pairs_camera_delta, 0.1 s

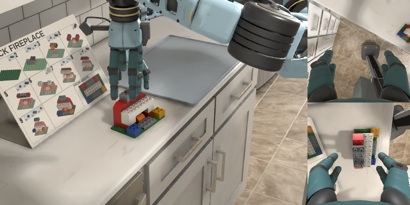R -76 -61 1517, 1 88 48, 81 27 -53, 91, tips 19 -55 132, 19 52 132, -19 52 132, -19 -53 132. L -54 -49 1027, 2 87 48, 8 -48 87, 112, tips 19 66 131, 19 -66 131, -19 -66 131, -19 66 131. Base. Camera 1726, -1 -88 -48

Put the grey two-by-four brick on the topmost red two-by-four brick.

R: position x=+22 y=-41 z=-23 rotation rx=+0.0 ry=+0.1 rz=-0.2 grip=+20 thumb thumb_x=+0 thumb_y=-11 thumb_z=+0 index index_x=+0 index_y=+13 index_z=-1 middle middle_x=+0 middle_y=+14 middle_z=-1 ring ring_x=+0 ring_y=-14 ring_z=-1 | L: position x=+0 y=+0 z=+0 | base forward=+0 left=+0 turn_left=+0.0
